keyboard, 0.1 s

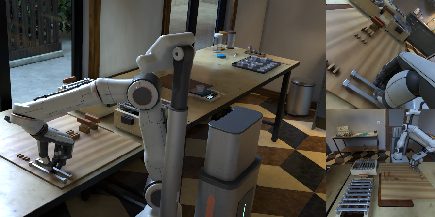R -349 837 1410, 1 100 0, 57 -1 82, 5, tips 22 51 176, 33 77 178, 8 78 177, -14 57 86, -29 57 77. Base. Camera 867, 3 38 93, 100 -8 0

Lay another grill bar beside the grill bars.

> r2 x5 ring -1 0 -1 little 0 0 -1
